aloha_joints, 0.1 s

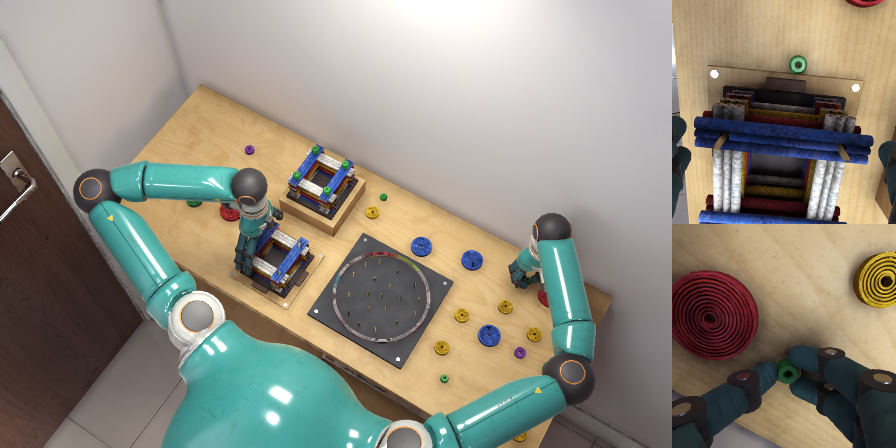R joints 111 63 -73 75 94 -91 -91, 625 -255 17, 1 0 -100, -62 79 -1, 7, tips 0 -12 145, 12 12 147, -12 11 146. L joints 117 104 -70 137 -69 90 64, 356 284 86, 0 0 -100, 100 5 0, 126, tips 0 75 146, 12 -75 147, -12 -74 147. Torso joints 344. Base. Camera -199 -310 1612, 39 27 -88, 54 -84 -2
[2.050, 1.811, -1.224, 2.393, -1.202, 1.565, 1.125, 1.00, 0.000, 0.075, 0.146, 0.012, -0.075, 0.147, -0.012, -0.074, 0.147, 1.940, 1.106, -1.269, 1.307, 1.633, -1.580, -1.595, 0.05, 0.000, -0.012, 0.145, 0.012, 0.012, 0.147, -0.012, 0.011, 0.146, 0.344, 0.000, 0.000, 0.000]

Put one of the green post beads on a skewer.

[2.053, 1.811, -1.221, 2.391, -1.198, 1.569, 1.125, 1.00, 0.000, 0.075, 0.146, 0.012, -0.074, 0.147, -0.012, -0.074, 0.147, 1.940, 1.106, -1.269, 1.307, 1.633, -1.581, -1.595, 0.00, 0.000, -0.005, 0.142, 0.012, 0.005, 0.145, -0.012, 0.006, 0.144, 0.344, 0.000, 0.000, 0.000]
